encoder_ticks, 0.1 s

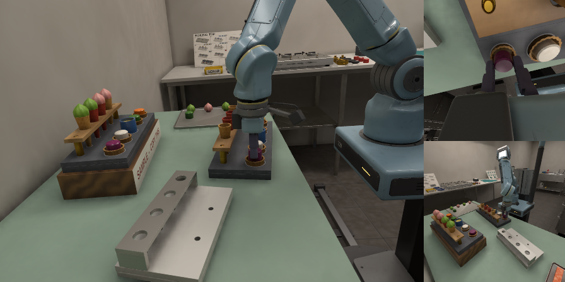R joints -6 35 29 111 -37 47 48, 477 219 918, 0 0 -100, -16 -99 0, 29. Torso joints 508. Base. Camera 529 814 1186, 6 -93 -37, -100 -4 -8
1978,2443,2381,3313,1621,2587,2590,29,508,0,0,2048

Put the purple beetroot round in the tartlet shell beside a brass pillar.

1973,2451,2374,3317,1618,2572,2600,27,508,0,0,2048
